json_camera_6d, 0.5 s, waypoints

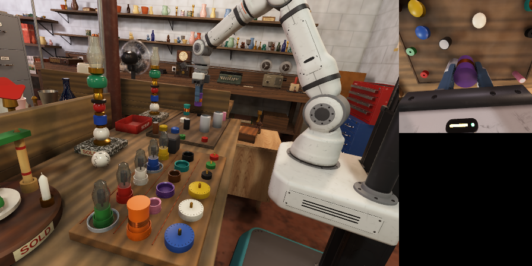R -6 -166 989, -9 93 34, 25 -31 92, 38. Camera 340, 9 -93 -35
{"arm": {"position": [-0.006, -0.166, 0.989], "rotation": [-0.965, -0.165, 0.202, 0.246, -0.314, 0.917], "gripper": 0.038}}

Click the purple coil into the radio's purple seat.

{"arm": {"position": [-0.027, -0.106, 0.806], "rotation": [-0.965, -0.164, 0.202, 0.245, -0.309, 0.919], "gripper": 0.001}}
